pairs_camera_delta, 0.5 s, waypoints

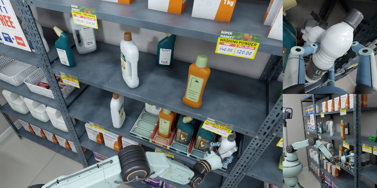R 430 274 1019, 82 -41 40, 57 53 -63, 76, tips 0 -36 147, 39 32 147, -41 31 147. Base. Camera 1071, 0 -72 -69

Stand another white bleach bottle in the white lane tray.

position x=+7 y=-4 z=+16 rotation rx=+0.5 ry=+0.0 rz=+0.0 grip=-14 thumb thumb_x=+0 thumb_y=+28 thumb_z=-10 index index_x=-8 index_y=-17 index_z=-1 middle middle_x=+12 middle_y=-16 middle_z=-1
